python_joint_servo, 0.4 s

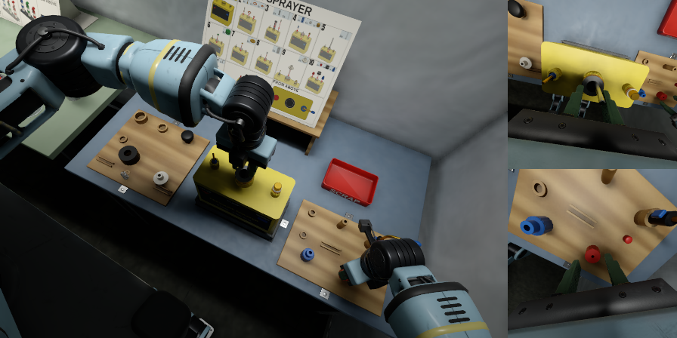R joints 113 71 -110 105 82 -67 -14, 442 -419 63, 0 0 -100, 76 -66 0, 45. L joints 124 1 -95 81 -81 87 -97, 477 -69 236, -1 0 -100, 7 -100 0, 33. Torso joints 410. Base. Camera 222 -203 769, 43 19 -88, 49 -87 6
right.servo_j([1.964, 1.245, -1.928, 1.831, 1.438, -1.172, -0.240])
right.gripper.move(0.045)
left.servo_j([2.167, 0.016, -1.650, 1.412, -1.415, 1.519, -1.686])
left.gripper.move(0.033)
torso.move(0.410)
base.move(0.000, 0.000, 0.000)

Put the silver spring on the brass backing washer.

right.servo_j([1.970, 1.248, -1.925, 1.835, 1.439, -1.178, -0.239])
left.servo_j([2.281, 0.038, -1.591, 1.408, -1.319, 1.599, -1.702])
left.gripper.move(0.030)
torso.move(0.409)
